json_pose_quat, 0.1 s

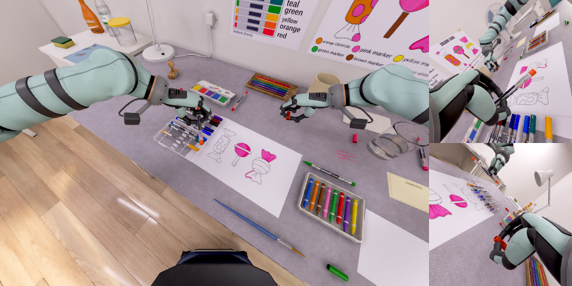R 604 -228 54, 8 29 -95, 37 88 30, 2, tips 15 29 90, 15 48 92, 5 38 53. L 549 37 94, -2 -30 -95, -15 94 -30, 0, tips 15 -30 91, 15 -47 91, 6 -38 53. Base. Head 0 33. Camera 287 -1 390, 55 0 -83, 0 -100 0
{"right": {"position": [0.604, -0.228, 0.054], "rotation": [0.013, 0.194, 0.969, 0.151], "gripper": 0.002, "thumb": [0.015, 0.029, 0.090], "index": [0.015, 0.048, 0.092], "middle": [0.005, 0.038, 0.053]}, "left": {"position": [0.549, 0.037, 0.094], "rotation": [0.022, 0.072, -0.986, 0.151], "gripper": 0.000, "thumb": [0.015, -0.030, 0.091], "index": [0.015, -0.047, 0.091], "middle": [0.006, -0.038, 0.053]}, "base": [0.000, 0.000, 0.000], "head": [-0.001, 0.576]}

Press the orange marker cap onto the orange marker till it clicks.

{"right": {"position": [0.595, -0.180, 0.061], "rotation": [0.019, 0.177, 0.965, 0.193], "gripper": 0.000, "thumb": [0.016, 0.034, 0.088], "index": [0.016, 0.042, 0.089], "middle": [0.005, 0.037, 0.053]}, "left": {"position": [0.530, -0.013, 0.086], "rotation": [0.032, 0.006, -0.980, 0.195], "thumb": [0.015, -0.036, 0.088], "index": [0.017, -0.041, 0.088], "middle": [0.006, -0.037, 0.053]}}
